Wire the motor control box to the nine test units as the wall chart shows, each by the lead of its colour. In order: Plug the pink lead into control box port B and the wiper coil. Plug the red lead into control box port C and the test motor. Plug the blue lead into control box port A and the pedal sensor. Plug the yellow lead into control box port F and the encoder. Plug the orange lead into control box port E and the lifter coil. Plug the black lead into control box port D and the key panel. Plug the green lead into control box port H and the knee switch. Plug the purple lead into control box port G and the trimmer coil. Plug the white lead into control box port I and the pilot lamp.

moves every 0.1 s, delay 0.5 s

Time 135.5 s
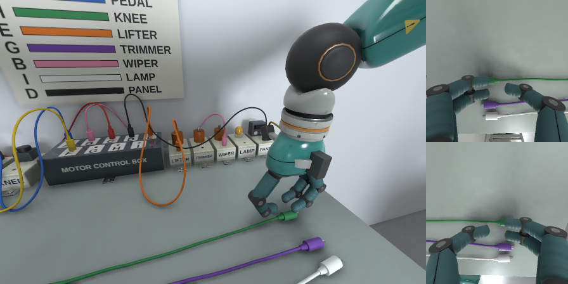C525 R531556306501600503588498548022t500480630i512519631m488519631e593459291 L371555265498600502600502503022t500520630i512481631m488481631e365450205 E493525

R508497501496458494500e496496501 L493497498494542504500
R507496502497459494500e497495500 L492496498494541504500
R507497502497466495500e498496500 L492497497495535503500
R507499502498474496500e499497500 L493498498496526502500
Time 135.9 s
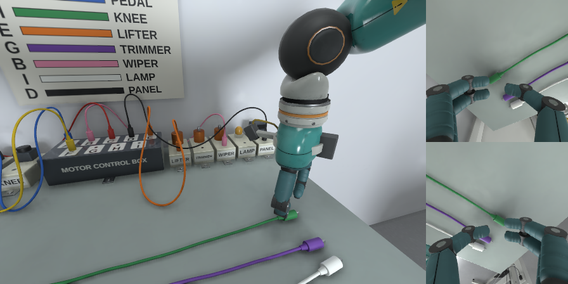C525 R534553307508600501543495590022t500480630i512519631m488519630e590456291 L368553265492600497583505444022t500520630i512480631m488481631e365450206 E493525

R505499501499485498500 L496499499498514501500
hold
R500500500
hold
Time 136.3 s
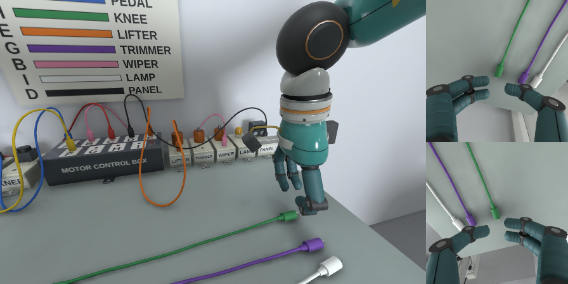C525 R537552308515599503492498600022t500480630i512519631m488519630e589454292 L365551264485599495543502410022t500520630i512480631m488481631e365450206 E493525

R499501500 L501501500
R496505499 L504505501500501500500
R492511497 L508510501
R489517496500499500500 L511516502499502500500
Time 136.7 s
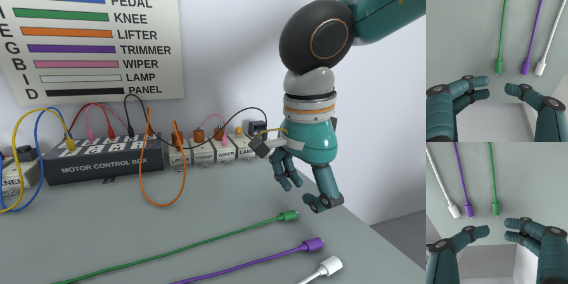C525 R538552308516599505474500596022t500480630i512519631m488519630e589453291 L364551264483599496526500403022t500520630i512480631m488481631e365450205 E493525

R489519497500498500500 L511519503500502500500
R493518498 L508519501500502500500
R497515499 L503515500e500504509
R500511500 L501511500e501503510
R500509500 L500508501
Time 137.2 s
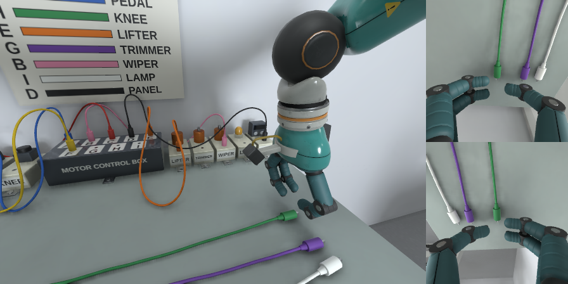C525 R535556307517599505473500596022t500480630i512519631m488519630e586456293 L367555264483598496524500403022t500520630i512480631m488481631e365452208 E493525

R500507500 L500507500
R500506500 L500506499
L500504500
hold
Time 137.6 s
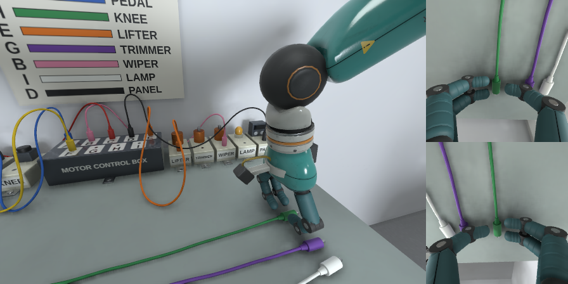C525 R534562307517599505472500596022t500480630i512519631m488519630e583461294 L369562265483598496523500403022t500520630i512480631m488481631e365454213 E493525

Li500500501
hold
Rt500504500i500497501m500496500 Lt500495500i500503501m500504500
R500502499t500505500i500496501m500495500 L500501499i500504501m500505500
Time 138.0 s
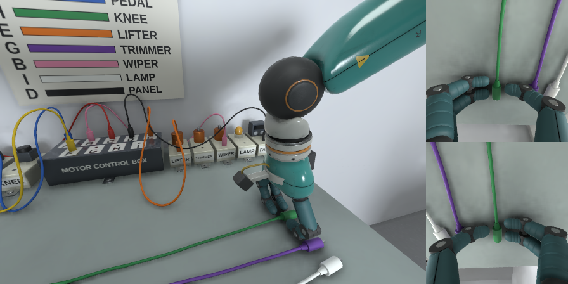C525 R533564307516599505472500596021t500480630i512518630m488519630e583462295 L369564265483598496523500403022t500520630i512481630m488481631e365455214 E493525

L500502499t500495500i500504501m500505500
Rt500504500i500496501m500495500 Lt500496500i500504501m500505500
Rt500503500i500496501m500495500 Li500504501m500505500
Rt500498500i500496501m500500501 Lt500502500i500504501m500501500
Ri500496501m500501500 Li500504501
Ri500496501 Li500504501m500499499
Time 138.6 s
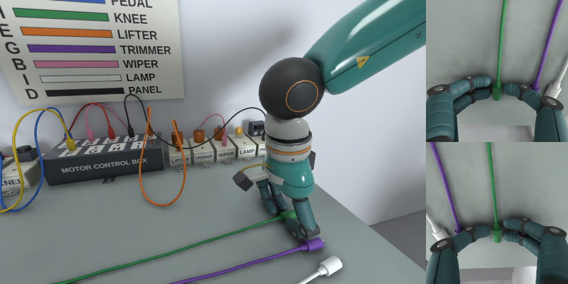C525 R533565307516599505472500596015t500484630i512516630m488516630e583462295 L369564265483599496523500403015t500516630i512484630m488484631e365455214 E493525

Ri500496501 Li500504501
Ri500496501 Li500504501
Rt500501500i500501501 Li500501501
Rt500508496i500497498m500494497 Lt500492496i500503498m500505498
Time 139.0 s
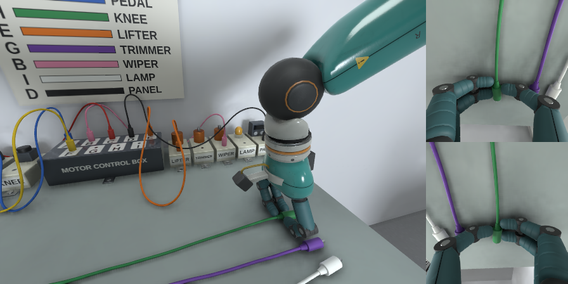C525 R533565307516599505472500596011t500485630i512512630m488513631e583462295 L369564265483599496523500403011t500515630i512488630m488487631e365455214 E493525

Rt500514492i500493495m500489494 Lt500486492i500507496m500510495
Rt500518489i500488493m500486492 Lt500482488i500512492m500514492
Rm500486493 Lt500483489i500512493
Lt500484490
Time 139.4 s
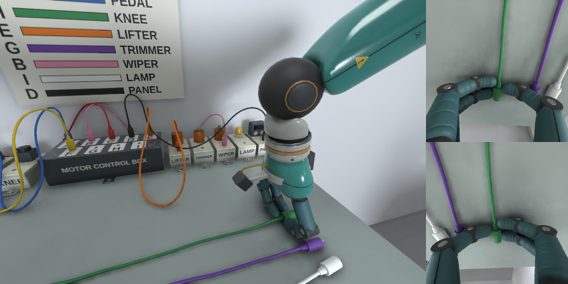C525 R533565307516599505472500596011t500483630i512508630m488514631e583462295 L369564265483599497523500403011t500517630i512491630m488486630e365455214 E493525

Ri500487494 Lt500485491m500514493
Li500513493
Rt500516490m500486492
hold
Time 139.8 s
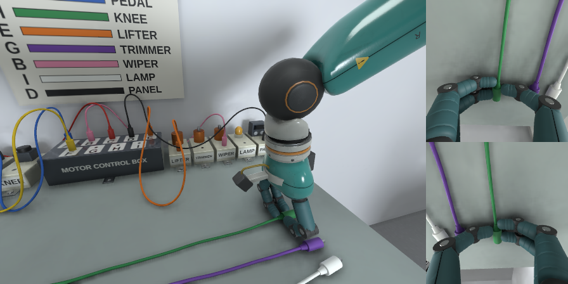C525 R533565307516599505472500596006t500487628i512508629m488512630e583463295 L369564265483599496523500403006t500513628i512492629m488488630e365455214 E493525

hold
hold
hold
hold
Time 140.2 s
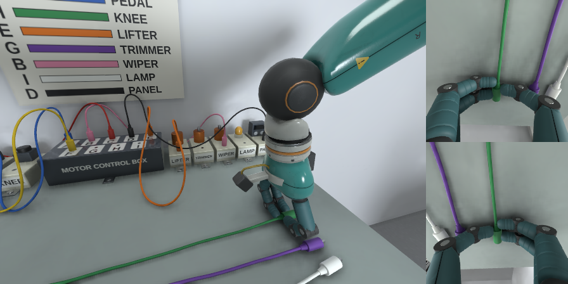C525 R533565307516599505472500596006t500487628i512508629m488512630e583463295 L369564265483599496523500403006t500513628i512492629m488488630e365455214 E493525

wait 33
Le499504497
Le498506494
Le498509495
Le498507494
L499500500t500486491i500512494m500513493e498509494
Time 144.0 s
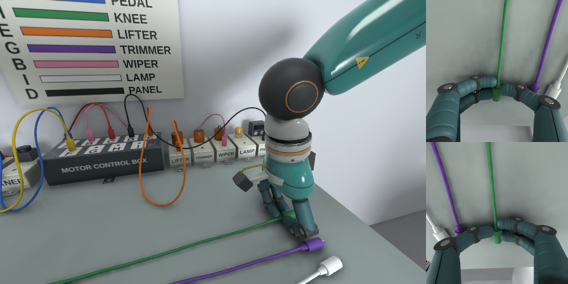C525 R533565307516599505472500596006t500487628i512508629m488512630e583462295 L369564265483599496523500403006t500513628i512492629m488488630e365455214 E493525

Lt500484490i500513493m500515492e498509493
Rt500515491m500487493 Lt500486492i500512494m500513493
Rt500516490i500486493m500485492 Lt500487493i500511495m500512494e499508495
Lt500488493i500510495m500511494e498511492
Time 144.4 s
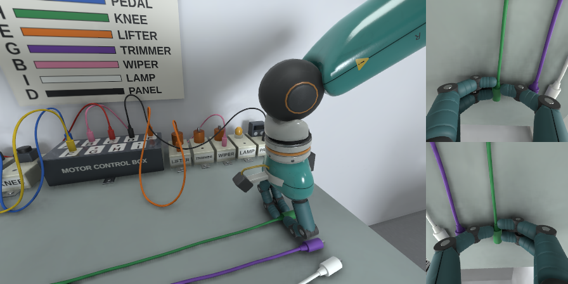C525 R533565307516599505472500596006t500487628i512508629m488512630e583462295 L369564265483599496523500403006t500513628i512492629m488488630e364458212 E493525

Lt500488493
Rt500514491i500488493m500487493 Le499510496
Rt500513492i500489495m500488494 Lt500487492i500511494m500512493e498513492
Rt500515491i500488494m500487493 L500501500i500511495m500512494e498514491
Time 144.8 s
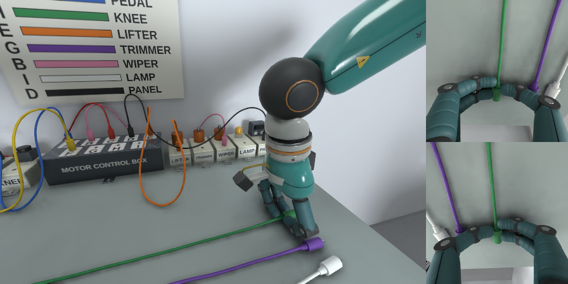C525 R533565307516599505472500596006t500487629i512508629m488512630e583462295 L369564265483599496523500403006t500513628i512492629m488488631e363461209 E493525

Rt500514492i500489495m500488494 L501501500t500487493e499513494
Rt500515491i500487494m500486493 Lt500486492i500512494m500513493e500513494
Rt500517489i500486492m500485491 Lt500486491e500518492
Lt500487492i500511494m500512493e500521491
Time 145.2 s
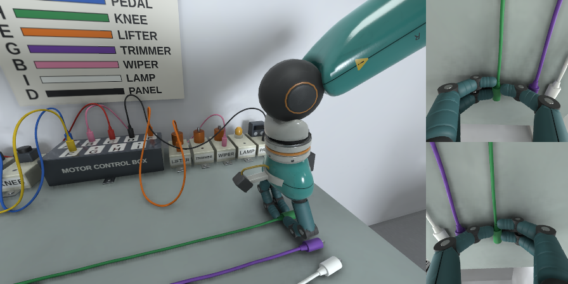C525 R533565307516599505472500596006t500487629i512508629m488512631e583463294 L369565265483599496523500403006t500513629i512492630m488488631e363464207 E493525

Rt500515490i500487493m500486492 L500502500t500488493i500510494m500511494e500520492
Rt500517489i500486492m500485491 Lt500486492i500512494m500512493e501521492
Lt500485490i500513493m500514492e502525491
R500501500 L501501500t500483489i500514492m500515491e503527489
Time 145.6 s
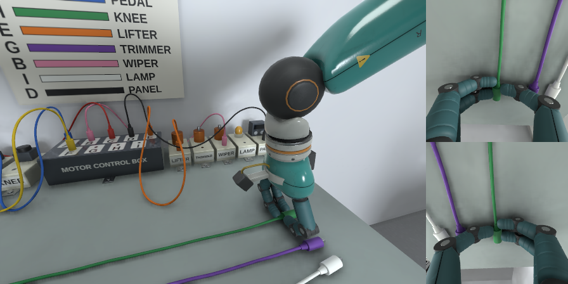C525 R533565307516599505472500596006t500487629i512508630m488512631e583463294 L369565265484599496523500403006t500513629i512492630m488488631e362472202 E493525

R500495500i500486493 L501496500e502516493
R499486501500499500500 L501490501e500500496
R492473503502494504500t500514491i500488494m500487493 L502479504507498497500e498481489
R485464505504489509500t500512493i500490494m500489494 L504471507516495492500t500487492i500511494m500512493e498469476
